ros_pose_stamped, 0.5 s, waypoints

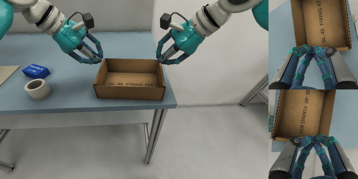R 493 -87 117, 30 49 -82, 85 -52 0, 4, tips 0 -9 124, 9 0 124, 0 9 123, -9 0 124. L 498 116 115, 26 -50 -82, -88 -48 1, 5, tips 0 9 123, 9 0 124, 0 -9 123, -9 0 124. Base. Head 0 46. Camera 157 0 325, 70 0 -72, 0 -100 0
right_pose: {position: {x: 0.4934, y: -0.0870, z: 0.1168}, orientation: {x: -0.831, y: -0.467, z: -0.262, w: 0.148}}
right_gripper: {position: 0.0043}
right_thumb: {thumb_x: 0.0000, thumb_y: -0.0087, thumb_z: 0.1235}
right_index: {index_x: 0.0092, index_y: 0.0000, index_z: 0.1235}
right_middle: {middle_x: 0.0000, middle_y: 0.0090, middle_z: 0.1233}
right_ring: {ring_x: -0.0094, ring_y: 0.0000, ring_z: 0.1236}
left_pose: {position: {x: 0.4982, y: 0.1162, z: 0.1150}, orientation: {x: 0.823, y: -0.484, z: 0.251, w: 0.156}}
left_gripper: {position: 0.0046}
left_thumb: {thumb_x: 0.0000, thumb_y: 0.0088, thumb_z: 0.1235}
left_index: {index_x: 0.0088, index_y: 0.0000, index_z: 0.1236}
left_middle: {middle_x: 0.0000, middle_y: -0.0092, middle_z: 0.1233}
left_ring: {ring_x: -0.0094, ring_y: 0.0000, ring_z: 0.1237}
base: {forward: 0.0000, left: 0.0000, turn_left: 0.000}
head: {pan: 0.000, tilt: 0.800}

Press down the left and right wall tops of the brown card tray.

right_pose: {position: {x: 0.4888, y: -0.0894, z: 0.0772}, orientation: {x: -0.838, y: -0.456, z: -0.263, w: 0.144}}
right_gripper: {position: 0.0036}
right_thumb: {thumb_x: 0.0000, thumb_y: -0.0085, thumb_z: 0.1234}
right_index: {index_x: 0.0082, index_y: 0.0000, index_z: 0.1231}
right_middle: {middle_x: 0.0000, middle_y: 0.0082, middle_z: 0.1230}
right_ring: {ring_x: -0.0082, ring_y: 0.0000, ring_z: 0.1231}
left_pose: {position: {x: 0.4984, y: 0.1128, z: 0.0767}, orientation: {x: 0.817, y: -0.493, z: 0.252, w: 0.158}}
left_gripper: {position: 0.0039}
left_index: {index_x: 0.0082, index_y: 0.0000, index_z: 0.1233}
left_middle: {middle_x: 0.0000, middle_y: -0.0087, middle_z: 0.1227}
left_ring: {ring_x: -0.0091, ring_y: 0.0000, ring_z: 0.1237}
head: {pan: -0.002, tilt: 0.801}
